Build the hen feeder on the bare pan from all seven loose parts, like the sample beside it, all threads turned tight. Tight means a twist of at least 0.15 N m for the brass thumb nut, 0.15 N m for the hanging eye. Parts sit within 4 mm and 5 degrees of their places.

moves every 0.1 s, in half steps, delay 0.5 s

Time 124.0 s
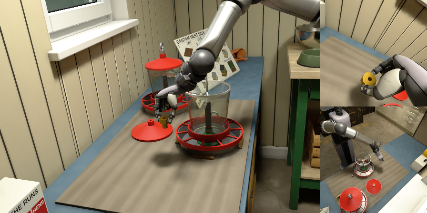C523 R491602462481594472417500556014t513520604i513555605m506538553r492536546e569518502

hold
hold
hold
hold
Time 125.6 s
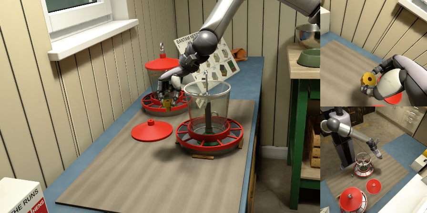C523 R498588468484594470411500547014t513520604i513555605m506538553r492536546e576507512

R594480576502474499500
R577500562502478499500
R558510545501484497500
R534510524501490497500
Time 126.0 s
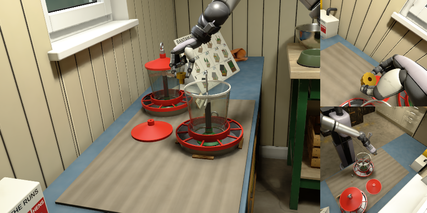C523 R511571478489594469405500532014t513520604i513555605m506538553r492537546e592498527

hold
hold
hold
hold
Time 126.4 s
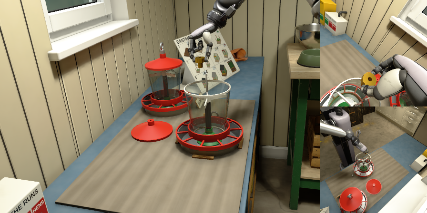C523 R526566490494594467401500517014t513520604i513555605m506538553r492537546e610501543

R497508499499500503500
R495516498498500504500
R495526498
R496530498
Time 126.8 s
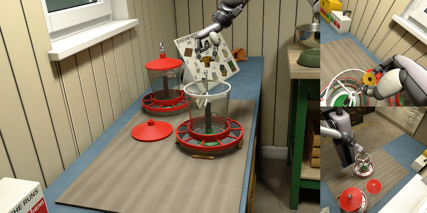C523 R530567494497594467401501513014t513520604i513555605m506538553r492537546e615504547

R499540498
R501552497
R501564497
R500572496
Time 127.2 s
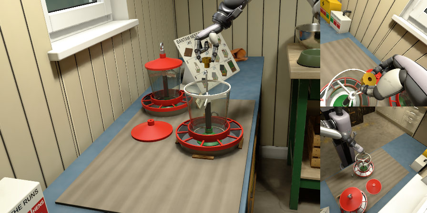C523 R530568494496594467401500513014t513520604i513555605m506538553r492537546e614504547

R500564496
R500552496
R501536497
R501528497
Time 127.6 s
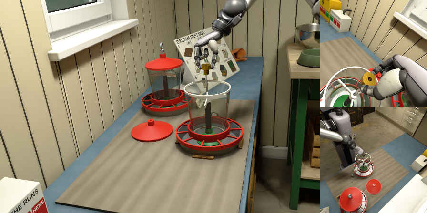C523 R530574494495594466401500513014t513520604i513555605m506538553r492537546e612506547

R501522497
R499520498
R499512498
R499506498500502500500
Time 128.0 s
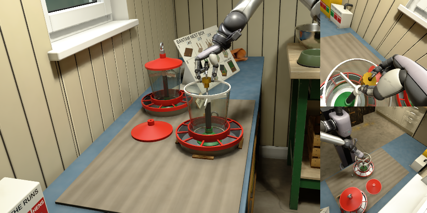C523 R530585494496594467401500513014t513520604i513555605m506538553r492537546e607510548

R502500499500520500500
R503500498500544500500
R504500500498570501500
R506500499498590501500
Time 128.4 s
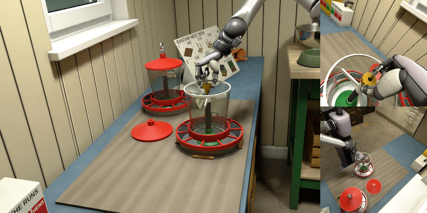C523 R530590494495594467401500513014t513520604i513555605m506538553r492537546e605513549

R506500499498600501500e436498460
R506500499498604501500
R506500499500604500500
R505500497500606500500
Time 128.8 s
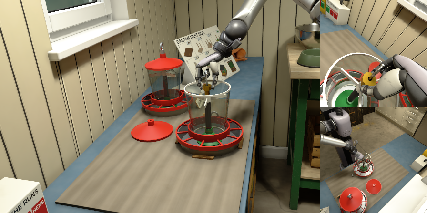C523 R530591494493594467402500521014t513520604i513555605m506538553r492537546e604514550

R505500497500606500500
R505500497500604500500
R505500497500594500500
R505500497500578500500e453522449
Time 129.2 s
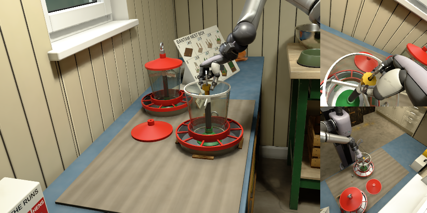C523 R530591494477594474426500567014t513520604i513555605m506538553r492537546e596514544

R503500498500552500500
Rt500522493
hold
hold
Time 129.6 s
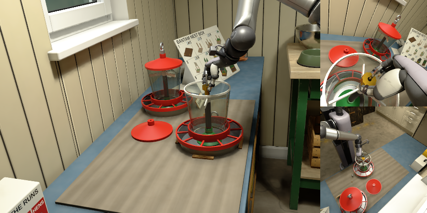C523 R531591494467594492476500597014t513519605i513554605m506538553r492537546e583513532

hold
Rt500512497i502490497
Rt501500500i500499500
Rt500499500i500502500
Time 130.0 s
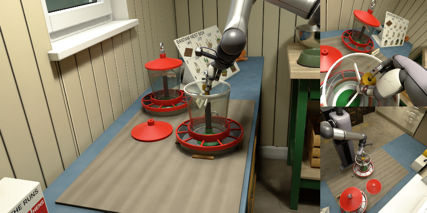C523 R531591494466594504512500599014t513519605i513554605m506538553r492537546e577516525

R501500502500494500500t500498500i500503500
R498500501500472496500t499497500i500504500
R497498502498442492500t500495500i500508500m500499502r500499502
R497498502498406485500t500496500m500499506r500499504
R496496500499380482500t500499500m500498506r500499504
R496494498504366479500i500503500m500499506r500499505
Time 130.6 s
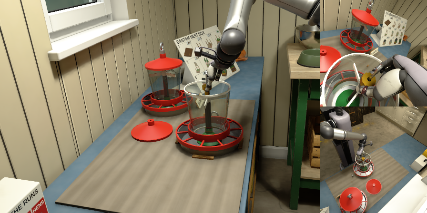C523 R531591494466594504513500599017t513517605i513555605m506538553r492537546e577516525

R496494498507360480500t500502500m499500505r500499504
R497496495512360481500i500501500r500499504
R497496495514360485500r500499503e566516559
R497496495512366493500
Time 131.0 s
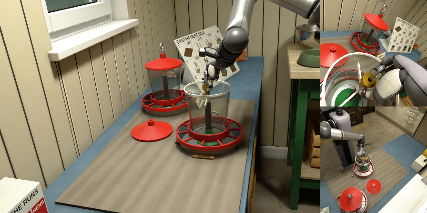C523 R531591494470595495487501599024t513512605i513562605m506537555r492536548e581515530

R498496497508374498500
R496498498503384501500
R496498498501396502500
R495498496499420503500
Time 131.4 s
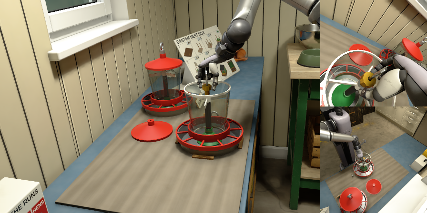C523 R530591494492598482423506563024t513513605i513565605m505536561r492534553e593514542

hold
R499498498501478502500
R501498497
hold
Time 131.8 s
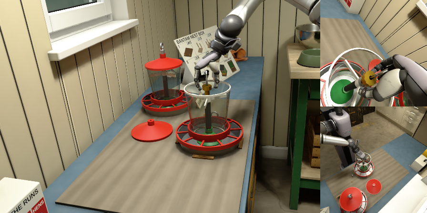C523 R531591494509599486400508496024t513514605i513565605m505536562r492534555e601517549

hold
Rt500505500i500495500
R502500495
Rt500505500
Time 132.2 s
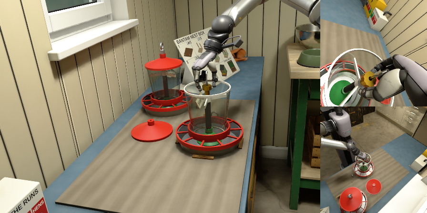C523 R530590494512599489408507462024t513514605i513565605m505536562r492534555e602520551

R502500495500504500500t500505500i500495500
R501498497500530500500t500505500
R502500499500562500500i500501500
R503498498500594500500t499501500i500498500e488464475
R503498498500614500500t500510497i501488497m500500499r500500499
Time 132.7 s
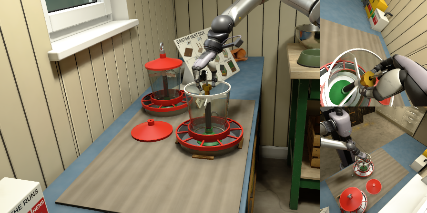C523 R530590494512599490408507461020t513517605i513562605m505536562r492534555e602520551

R502498499498630501500t502520493i503478493m500500497r500500497
R500498500497640502500t503525490i504473490
R502498499498646504500m500500497e425476425
R502498499499650503500m501500497r500500498
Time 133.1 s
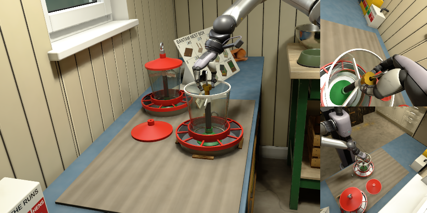C523 R530591493511599488404507474015t513521605i513560606m505536562r492534555e602518550

R501498497499650503500t505525490r500500498
R501498497500652500500t508525490i495476490m500500497r500500498
R502498499500652500500t511525490r500500498
R502498499500652500500
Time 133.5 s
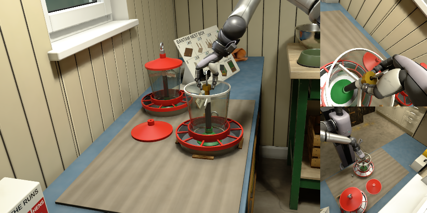C523 R531591493502599485409508540011t513524604i515558605m505536560r492534553e596512543

R499498498498650501500t515523491i489478489m500500498r500500498
R499498498498650501500t517524490i490477488r500501498
R499498498498652501500
R502500496497652499500t516527489i496476489m500501499
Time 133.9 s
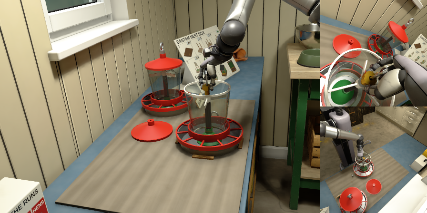C523 R531591493489599489468507595009t507524603i523555605m506537557r492534551e583511530

R500500496500650500500t509528489i502480493m500501499r500501499
R498500497498650501500t504529488i503482493
R496500500498650501500t501529489i502481493e501536534
R498500504497652502500
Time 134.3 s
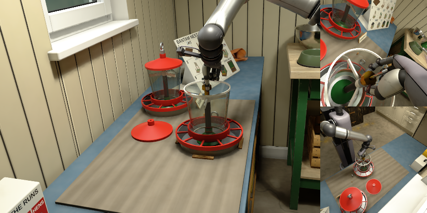C523 R531591493484599501549507587010t508523604i521555605m505537554r492534549e574515519

R499498503498652501500t499527489r500501500
R499500503498652501500e537516578
R502500503498650501500e552516592
R502498503497650502500t500527490e567514602
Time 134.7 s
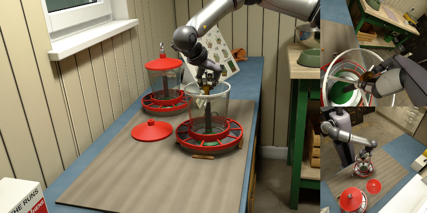C523 R531591492490599513598507521012t522522604i513555605m505537553r492535547e570521517

R502498503497652502500
R503498501497652502500
R503500501497652502500t502527489i504478492
R504500500497650502500
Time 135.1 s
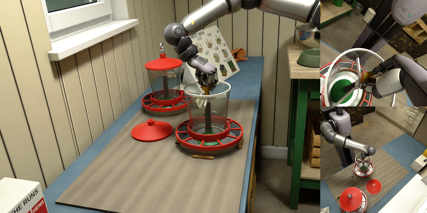C523 R530591493503599516581507441012t519522604i513555605m505537553r492536547e573525525

R503500498497638502500
R505500497497622502500
R504500495497586502500e530418467
R504500495498550501500
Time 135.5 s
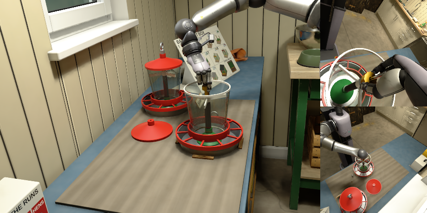C523 R530591493514599509510508401012t516523604i512557605m505537553r492536547e584525540

hold
hold
hold
hold
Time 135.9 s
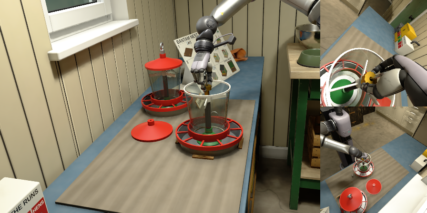C523 R530591494516599497436508423012t515523604i513557605m505537553r492536547e596514545

Rt502518494i501484495
Rt500504499i500496499
Rt500499500i500501500
R502500496501494502500t500498500i501502500
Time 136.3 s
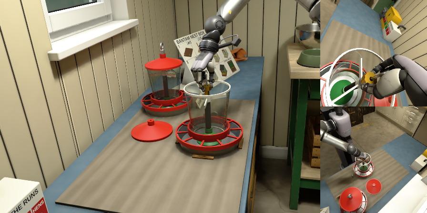C523 R530591494514599493421507439012t514523604i513557605m505537553r492536547e598507541

R502500495501468502500t501497500i501503500
R500498496501436502500t501493500i501505500m500500501r500500501
R499498498500400500500t500492500i500507500m500500502r500499504
R497498499502374499500t499495500i500503500m500499507
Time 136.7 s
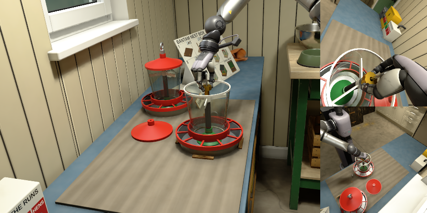C523 R530591493514599493421507439013t514522604i512558605m505537553r492536547e598507541

R499498498502358499500r500499504
R502498495500350500500m500500506r500499504
R503498494500348500500m500500504r500499504
R504498495499348498500i499500500r500499503
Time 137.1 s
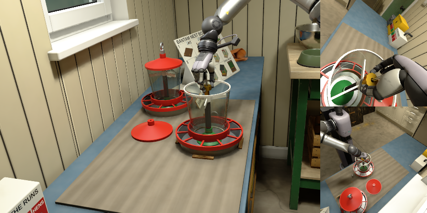C523 R531591493515599497435507424020t514518604i513562605m505537553r492536548e597511543

R505498497502348499500
R505498497502348499500
R507498496502348499500
R505498497503348498500
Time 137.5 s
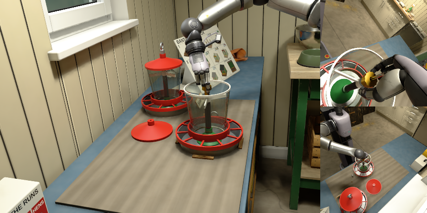C523 R530591493513599509508508401024t513514604i513565605m505537560r492535553e586524542

R505496497503350498500e481476446
R504496500502350499500e493458456
R504496500502350499500
R504498502502348499500
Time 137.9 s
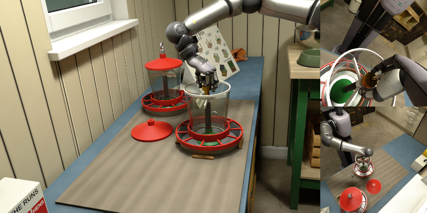C523 R530591493502599515580507441024t513514604i512565605m505536562r492534555e574529530

R504498502502348499500
R502498503502348499500
R501498502502348499500
R501496502503348501500
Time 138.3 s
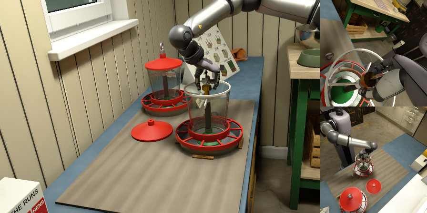C523 R531591493490599512597507521024t513514604i512565605m505536562r492534555e570526521

R500496500503348501500
R500496500503350501500
R499498498502350499500
R499498498502350499500
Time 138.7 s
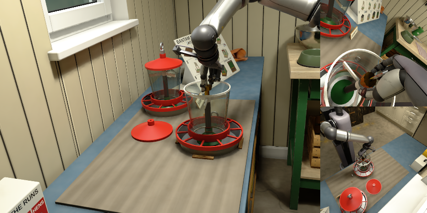C523 R531591493484599500548507588024t513514604i512565605m505536562r492534555e573519521

R499498498502348499500
R499498498503350501500e583540589
R498498497504358502500
R496498498502370503500e553542553
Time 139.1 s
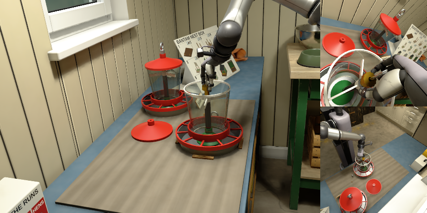C523 R530591494489599488465507594024t513514604i512565605m505536562r492534555e582514531

R496498498501382502500
R495498496501390502500
R495496496501410502500
R496496498499442503500
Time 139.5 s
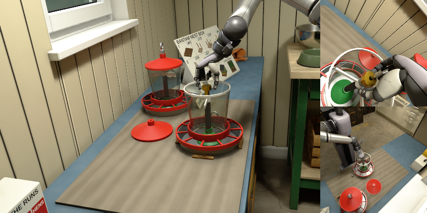C523 R531591494503599484407508536024t513514604i512565605m505536562r492534555e595516545

hold
hold
hold
hold
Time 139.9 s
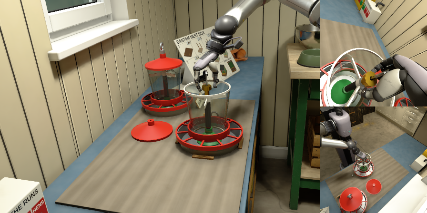C523 R530591493512599489405508470024t513514604i512565605m505536562r492534555e602522552

R501500497t499503500i500497500
Rt499505500i500495500
hold
R501500497502504499500t500504500i500495500
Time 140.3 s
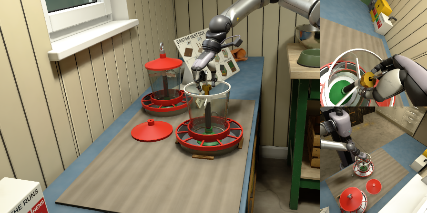C523 R530591494513599490412507454024t513514604i512565605m505536562r492534555e602525553

R501500497500530500500t500504500i500495500
R501500497500560500500t500504500e500470488
R503500498500588500500t500504500i500501500e495474487
R503498498500604500500t501504499i501494499
R502498499498618501500t502514496i502484495m500500498r500500498
R501498497498630504500t503522492i504473490m500500497e448476456
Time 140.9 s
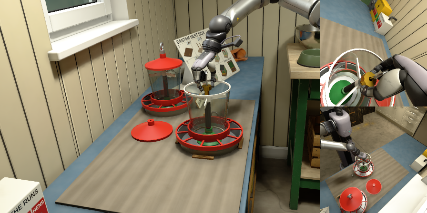C523 R530591494513599490411507454017t512518604i512560605m505536562r492534555e602525553

R502498499498642504500t503523491i504472489r500500498
R502498499499648503500t503524491m500500497r500500498
R502498499499650503500i503474490m500500497r500500498
R502498496498650501500r500500498
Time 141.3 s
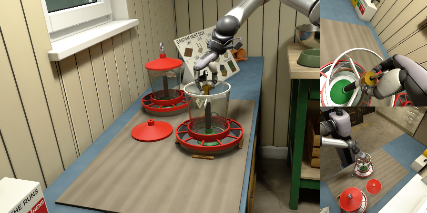C523 R531591494509599487401508492014t512521604i513560606m505536562r492534555e601521551

R502498496498650501500m500500497r500500498
R502500496498650501500
R502500496500650500500t505526491i504476491m500500497r500500498
R502500496500650500500
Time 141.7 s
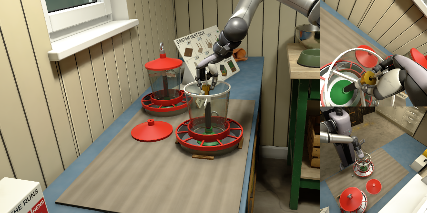C523 R530591494497599485422508563012t512522604i515557605m505536559r492534553e591517543

R502500496500650500500t505526490r500500498e461524448
R502500496500650500500m500501499r500501498e472516454
R501500497500650500500
R499500498498650501500
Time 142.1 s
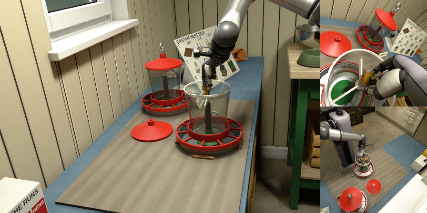C523 R530591494486599492495508600013t512521604i513556605m505537556r492534550e579516529

R499500498498650501500
R499500498498650501500m500501499r499501499
R498500501498650501500
R498500501498650501500
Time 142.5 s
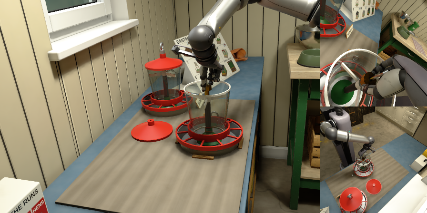C523 R531591493485599505571507570013t513521604i513556605m505537554r492534548e572520519

R498500501498650501500e544510581
R498500501499650503500e557516596
R499500503499650503500
R501500502499650503500
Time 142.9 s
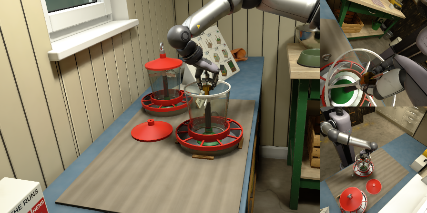C523 R530591493494599515600507493013t513521604i513556605m505538553r492535547e570524519

R501500502497650502500e590484585
R501500502497650502500
R503500501497642502500
R503500501498626504500t502525491
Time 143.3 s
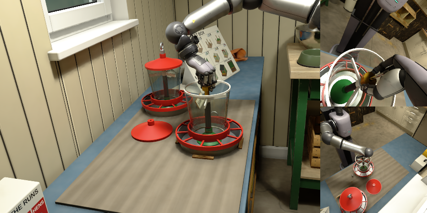C523 R530591493507599515562507422013t513521604i513556605m505538552r491536547e576526530

R503500498498598504500
R503500498498560504500
hold
hold
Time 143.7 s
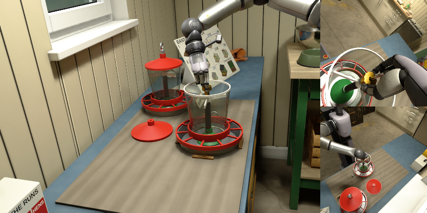C523 R530591493516599505482508402013t513522604i513557605m505538552r491536547e588524544

hold
hold
Rt503520494i503480493
R502500496502498499500t501508498i501492498
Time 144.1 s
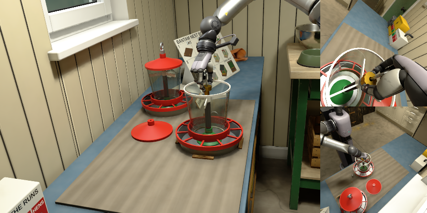C523 R530591493515599495429507430013t512522604i513557605m505538552r491536547e597514545

Rt500499500i500501500
R501500497502496499500t500498500i500502500
R501500497500472500500t500497500i500503500
R501498497500440500500t500496500i500503500
R499498498502402499500t501493500i501506500m500499504r500499503
